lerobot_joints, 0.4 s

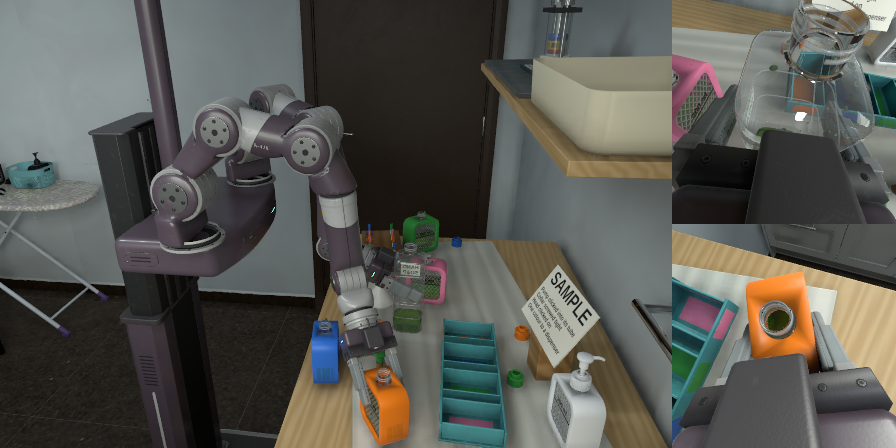R joints 2 38 51 85 64 -42 -7, 461 -336 87, 35 -61 -71, -87 -49 0, 58. L joints -36 49 40 92 34 -67 0, 515 -2 128, 91 -3 -41, -4 -100 0, 94. Torso joints 846. Base. Camera 518 -1069 742, -16 90 -40, 99 17 -3
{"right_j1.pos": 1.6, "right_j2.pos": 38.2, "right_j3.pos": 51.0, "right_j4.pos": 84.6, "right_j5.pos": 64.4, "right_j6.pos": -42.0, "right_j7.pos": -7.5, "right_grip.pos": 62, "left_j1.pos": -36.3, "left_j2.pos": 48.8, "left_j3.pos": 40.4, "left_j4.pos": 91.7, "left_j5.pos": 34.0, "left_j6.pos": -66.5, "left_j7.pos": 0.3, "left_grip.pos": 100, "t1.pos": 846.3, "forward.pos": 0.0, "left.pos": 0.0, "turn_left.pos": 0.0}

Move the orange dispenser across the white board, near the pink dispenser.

{"right_j1.pos": 1.0, "right_j2.pos": 30.8, "right_j3.pos": 48.9, "right_j4.pos": 91.4, "right_j5.pos": 67.7, "right_j6.pos": -41.1, "right_j7.pos": -11.5, "right_grip.pos": 51, "left_j1.pos": -41.1, "left_j2.pos": 45.1, "left_j3.pos": 44.0, "left_j4.pos": 97.1, "left_j5.pos": 37.6, "left_j6.pos": -70.8, "left_j7.pos": 4.0, "left_grip.pos": 100, "t1.pos": 846.4, "forward.pos": 0.0, "left.pos": 0.0, "turn_left.pos": 0.0}
